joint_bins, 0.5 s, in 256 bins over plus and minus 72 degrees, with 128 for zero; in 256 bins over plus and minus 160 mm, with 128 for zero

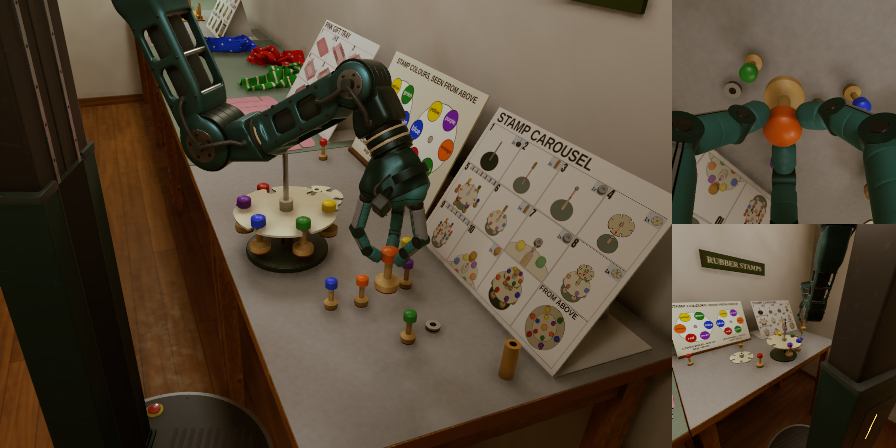R joints 24 17 107 -15 -86 -160, 466 -202 1014, 0 0 -100, -67 74 0, 22, tips 0 -20 152, 16 9 151, -16 9 151. Torso joints 813. Base. Camera 365 -895 1451, 3 87 -49, 100 -2 2

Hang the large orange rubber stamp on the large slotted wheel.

96 119 147 112 112 146 12 128 128 128 128 128 128 128 128 128 128 128 128 128
